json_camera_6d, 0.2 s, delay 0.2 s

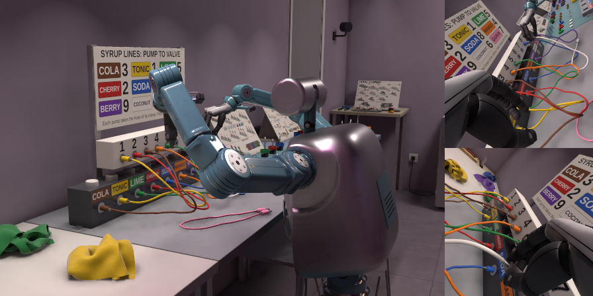R -51 -50 1932, -30 95 3, -78 -23 -59, 10, tips 15 33 124, 24 58 125, 6 58 125. L -142 -25 1430, 0 93 37, 16 36 -92, 25, tips 15 -27 124, 24 -67 126, 6 -67 125. Base. Camera 520, 0 -98 -18
{"right": {"position": [-0.051, -0.050, 1.932], "rotation": [0.552, 0.197, -0.810, -0.779, -0.227, -0.585], "gripper": 0.010, "thumb": [0.015, 0.033, 0.124], "index": [0.024, 0.058, 0.125], "middle": [0.006, 0.058, 0.125]}, "left": {"position": [-0.142, -0.025, 1.430], "rotation": [0.987, -0.056, 0.150, 0.160, 0.362, -0.918], "gripper": 0.025, "thumb": [0.015, -0.027, 0.124], "index": [0.024, -0.067, 0.126], "middle": [0.006, -0.067, 0.125]}, "base": [0.000, 0.000, 0.000]}

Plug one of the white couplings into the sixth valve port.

{"right": {"position": [-0.064, -0.047, 1.928], "rotation": [0.615, 0.192, -0.765, -0.728, -0.234, -0.644], "gripper": 0.000, "thumb": [0.018, 0.060, 0.113], "index": [0.021, 0.044, 0.119], "middle": [0.005, 0.045, 0.119]}, "left": {"position": [-0.141, -0.025, 1.430], "rotation": [0.987, -0.056, 0.150, 0.161, 0.362, -0.918], "gripper": 0.025, "thumb": [0.015, -0.026, 0.125], "index": [0.023, -0.067, 0.126], "middle": [0.006, -0.066, 0.125]}, "base": [0.000, 0.000, 0.000]}
